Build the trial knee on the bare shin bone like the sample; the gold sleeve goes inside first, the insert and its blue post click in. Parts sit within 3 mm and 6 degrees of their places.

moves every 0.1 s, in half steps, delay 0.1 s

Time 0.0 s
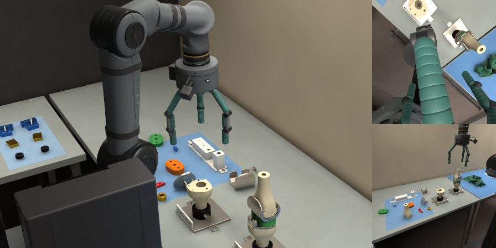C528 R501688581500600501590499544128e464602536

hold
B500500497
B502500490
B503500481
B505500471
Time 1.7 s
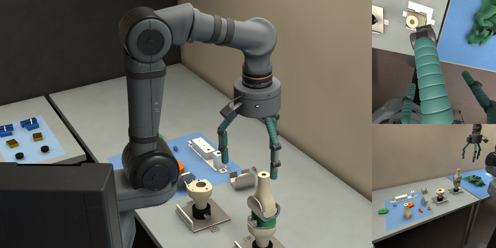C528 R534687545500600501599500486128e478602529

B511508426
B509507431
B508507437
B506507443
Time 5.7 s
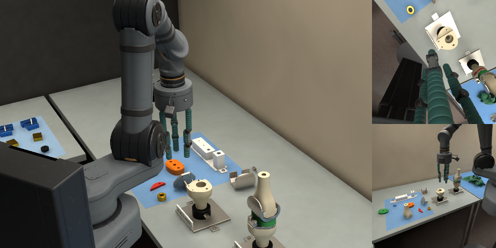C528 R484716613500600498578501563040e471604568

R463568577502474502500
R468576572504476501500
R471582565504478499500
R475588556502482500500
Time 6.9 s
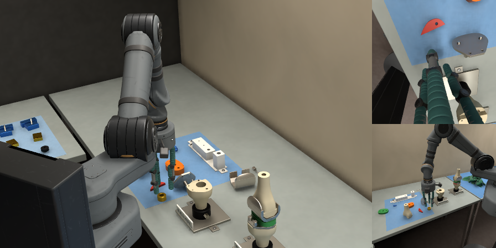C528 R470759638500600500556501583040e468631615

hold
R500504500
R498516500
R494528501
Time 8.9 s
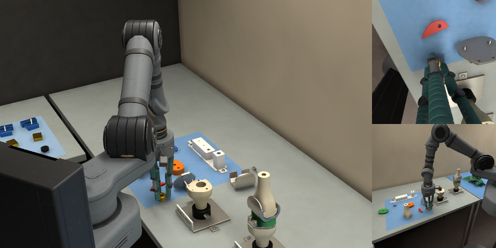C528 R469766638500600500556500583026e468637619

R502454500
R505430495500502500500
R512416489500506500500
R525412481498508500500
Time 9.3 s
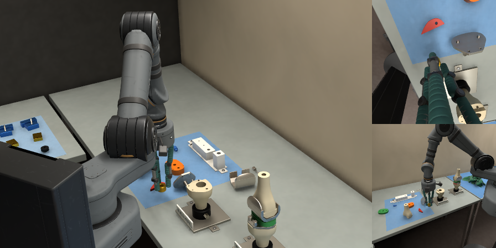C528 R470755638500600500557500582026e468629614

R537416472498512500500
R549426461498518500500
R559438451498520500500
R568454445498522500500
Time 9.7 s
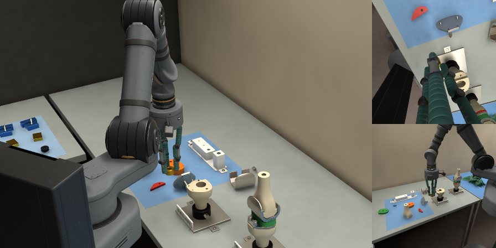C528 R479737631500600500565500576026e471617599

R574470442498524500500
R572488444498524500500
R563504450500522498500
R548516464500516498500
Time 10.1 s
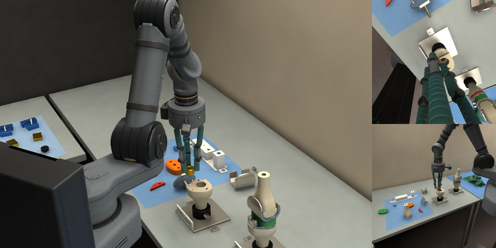C528 R494732619500600499577501564026e480612587

R530522475500510498500
R514516489
hold
R498500500
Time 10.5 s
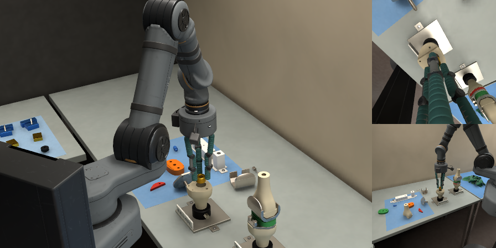C528 R500736615500600500581500559026e485613585

hold
hold
hold
R500508500
R502518502
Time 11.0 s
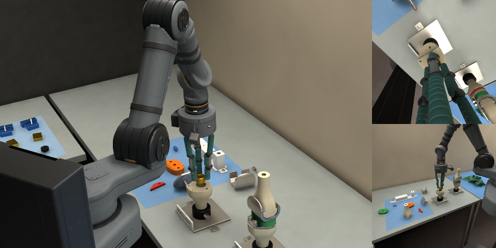C528 R500736615501600500581500559026e485613586

R502518502
R500516500
R500516500
R500516500500500500500
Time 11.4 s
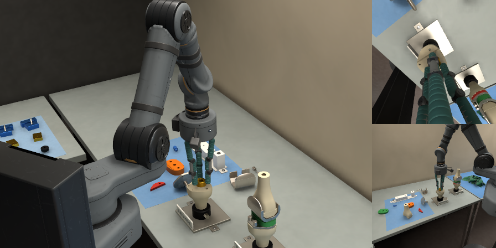C528 R500739615500600499581500559026e487615588

R500510500
R500504500
hold
hold
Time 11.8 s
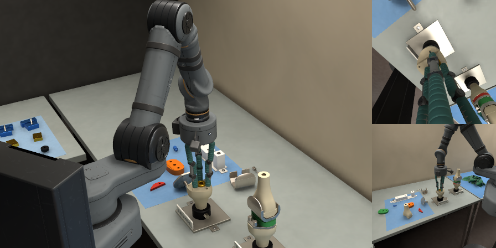C528 R500742615500600499581500559026e487616590

R500500500500500500510
hold
hold
hold
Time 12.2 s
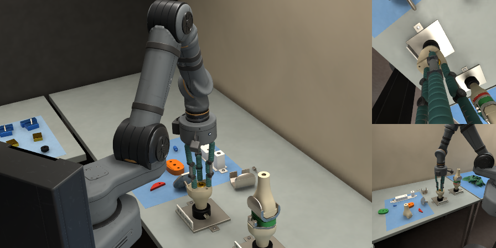C528 R500742615500600499581500559034e487616590

hold
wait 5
R500502502
hold
hold
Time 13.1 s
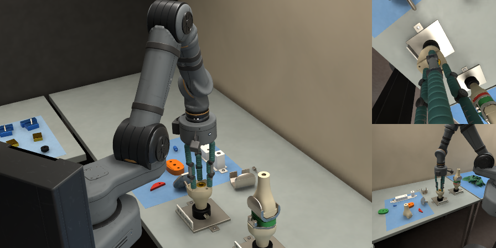C528 R500742615500600499581500559037e487616590

hold
R500476502
R496456509500504500500
R473466536500514500500
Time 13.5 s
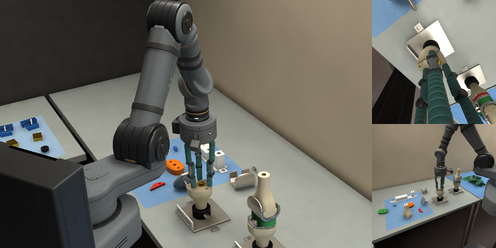C528 R500740615500600499581500559037e487615589

R448492564500522500500
R433514583498528500500
R430526588500530500500
R434534585502530500500
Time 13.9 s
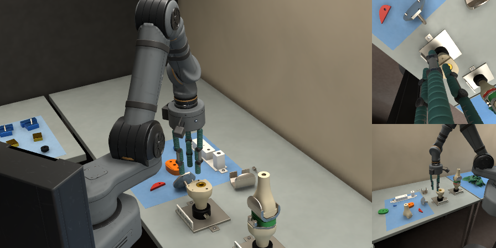C528 R490737627500600499589500546037e479616595

R435538581502528500500
R437546580502528500500
R439554578502526500500
R447562568502524500500
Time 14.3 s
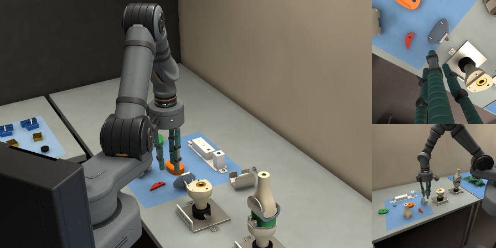C528 R476745645500600499597500526037e469624611

R456566556502520502500
R473560536502512502500
R487548517502506500500
R497528507
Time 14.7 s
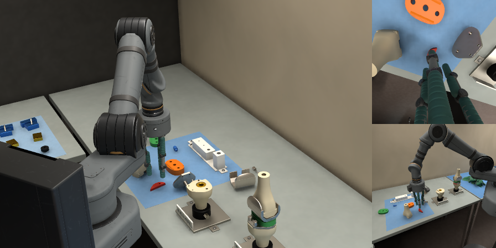C528 R466758657500600498599501512037e463637623

hold
hold
hold
R498514500502500502500
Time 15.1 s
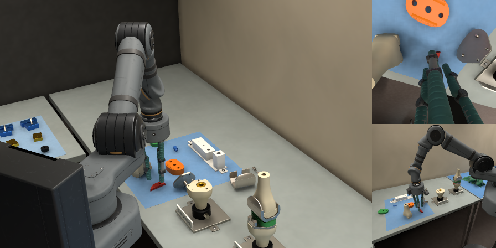C528 R465762657500600499599500511037e462640625

R496528499
R498530498
R498524500
R500514500
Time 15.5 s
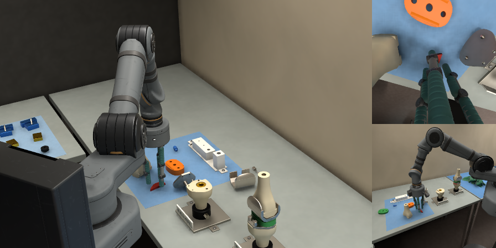C528 R465766657499600500599501511037e463643627

R500504500
hold
R500500500500500500478
hold
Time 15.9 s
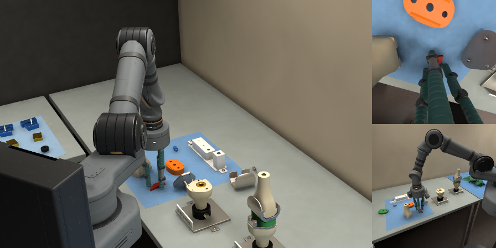C528 R465768657499600500599501511037e463644627

hold
hold
hold
hold
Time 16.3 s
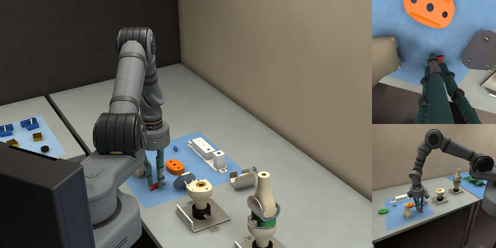C528 R465768657499600500599501511025e463644627

hold
hold
hold
hold
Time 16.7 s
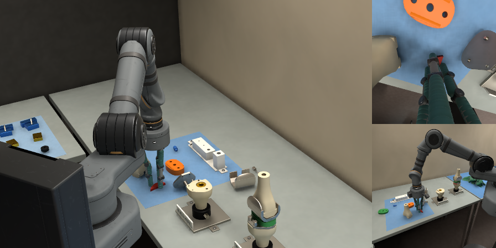C528 R465768657499600500599501511024e463644627

R500478500
R504454497
R513434485500502500500
R526428468500504500500
R539430453498506500500
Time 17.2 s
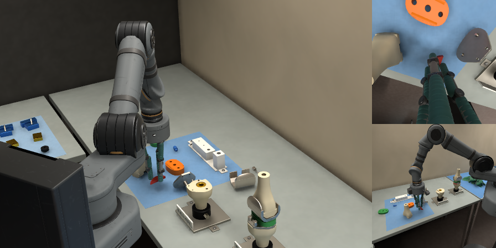C528 R466760656499600501599500510024e463637623

R547438443498508500500
R555448438498510500500
R558456433498510500500
R561462430498510500500
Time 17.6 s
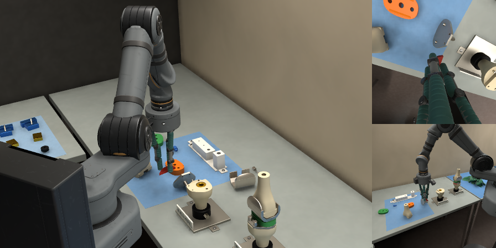C528 R476746645499600501600500505024e470624611

R561468430498510500500
R557476431498510500500
R553482438498510500500
R543492452498508500500
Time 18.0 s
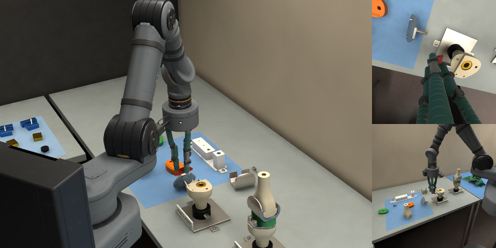C528 R489739630499600501600501497024e478617598

R530502465498506500500
R515504483
hold
R500500500
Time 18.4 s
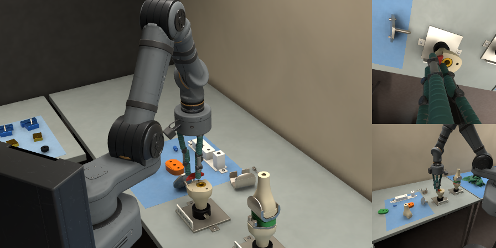C528 R496738622499600500600501493024e483615592

hold
hold
R500508500
R502516500500502498500
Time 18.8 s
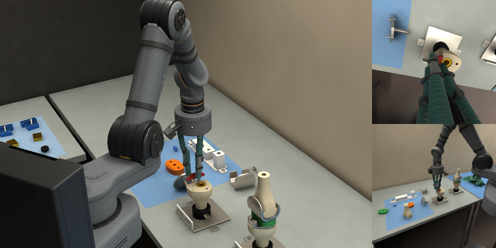C528 R496738622499600500600501493024e483615593

R502516502
R500512500
R500506500
R500502500
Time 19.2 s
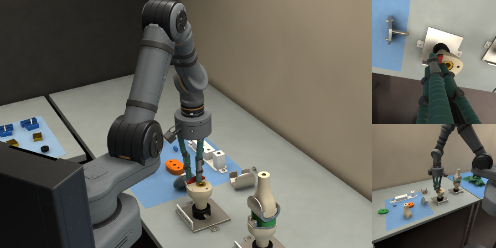C528 R496741622500600500600500492024e484617595

hold
hold
R500500500500500500510
hold
hold
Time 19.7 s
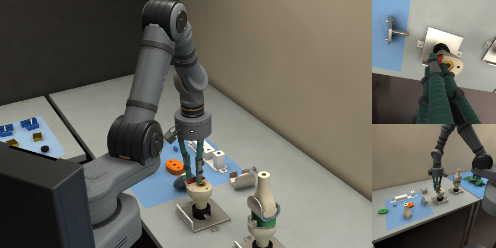C528 R496742622500600500600500492025e484617595

hold
hold
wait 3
R500476502500498500500
R499454504500496500540
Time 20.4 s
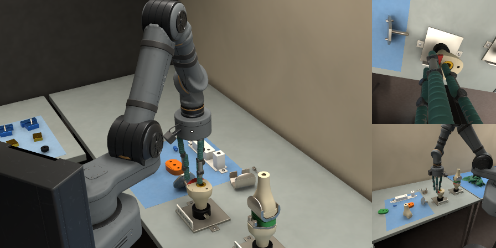C528 R496742622500600500600500492034e484617595

R493462518502484502540
R486486533502470502540
R487502544502464502540
R485510548502462502540
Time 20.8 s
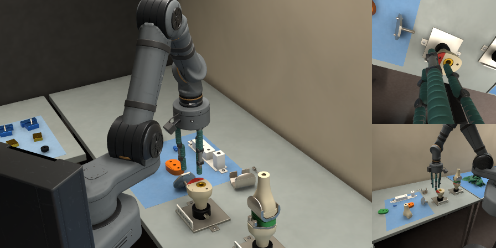C528 R495735626499600501600501504047e481615592

R485512546502462502540
R485514544504462501538
R485516546504462501500
R487518546504460499500
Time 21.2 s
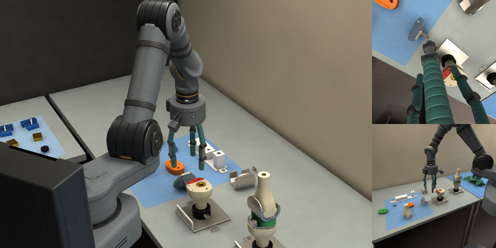C528 R492737636498600502595501532082e480618598

R487520546506462499500
R485522546506462501500
R485524546504462501500
R487526546504462499500
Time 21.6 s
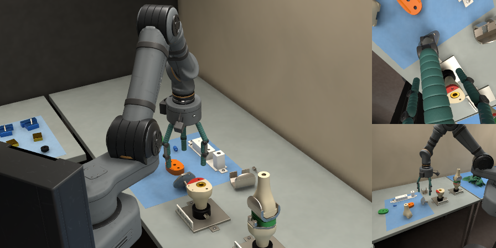C528 R488741646497600505581500558102e480624605

R487530544506464499500
R486532540506466499500
R490532531504474499500
R494532522504482499500
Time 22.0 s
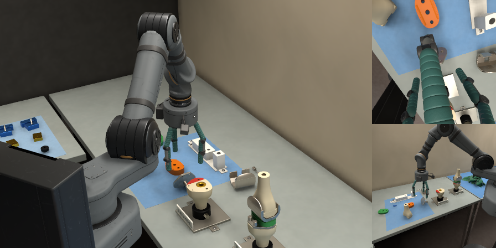C528 R485748655496600506562498578102e479631612

R496520511
R499506504
hold
hold
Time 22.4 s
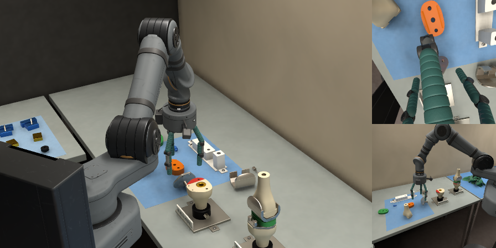C528 R484752658496600507555496583102e478634615

R498518502
R496536503
R496544503
R499542504
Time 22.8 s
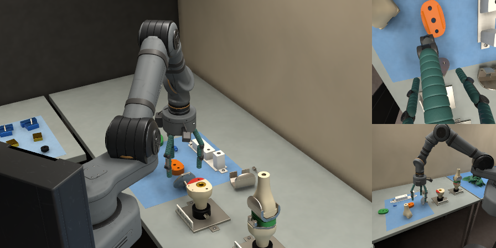C528 R484756659496600507556496583102e479637617

R498538502
R498530502
R500518502
R500506500
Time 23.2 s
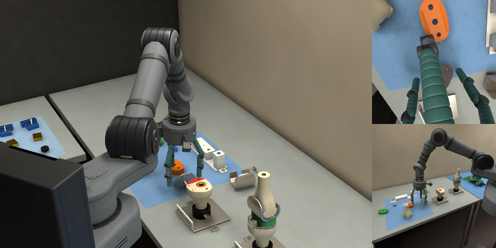C528 R483764659496600507556496583102e479643620

hold
hold
hold
R500500500500500500477
hold
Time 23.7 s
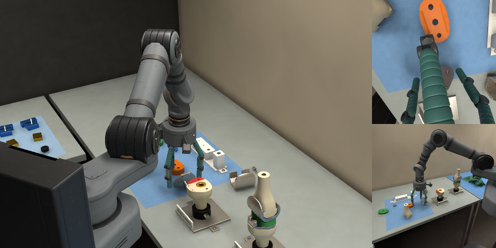C528 R483765659496600508556496583102e479644620

hold
hold
hold
hold
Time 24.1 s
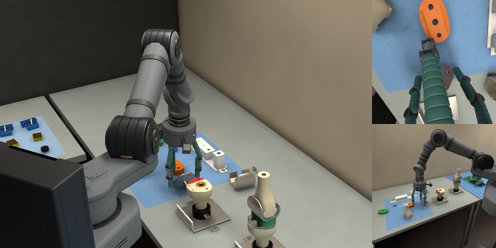C528 R483765659496600508556496583089e479644620

hold
hold
hold
hold
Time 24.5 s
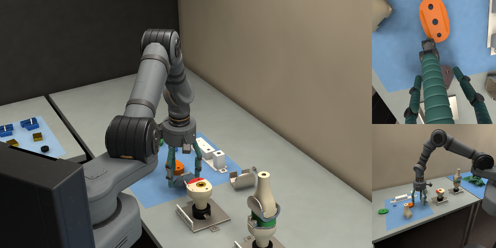C528 R483765659496600507556496583089e479644620

R500476500
R500448502500500498500
R500420500499504496500
R498406498503510493500
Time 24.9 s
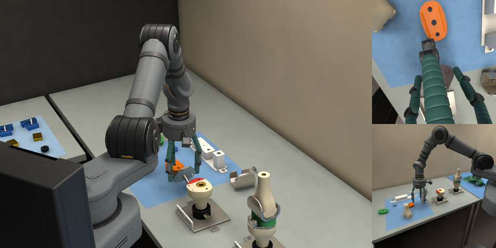C528 R484758659497600508556495583088e478640618

R500404498505520487500
R500412498507528482500
R498426500509530482500
R498442500510530481500
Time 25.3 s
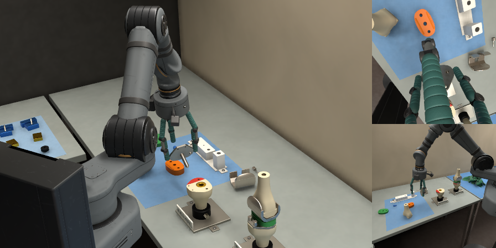C528 R483738659508599513568485572088e472625610

R500454500512532481500
R500460500514532481500
R498466498516530480500
R496470499517528482500
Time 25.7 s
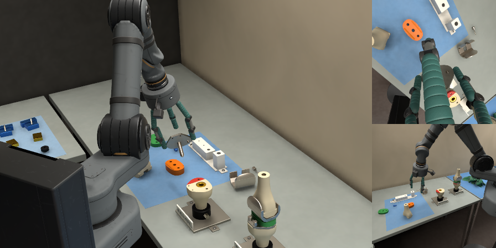C528 R483728659524595520579469553088e463617604

R498474498517530484500
R498476498519530484500
R498480500521528483500
R498480500521528483500
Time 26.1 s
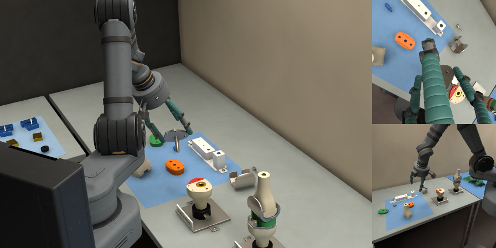C528 R483723658540588526583454530088e455613601

R498482498523528485500
R498484498526526486500
R498486498526524486500
R498486498526524486500
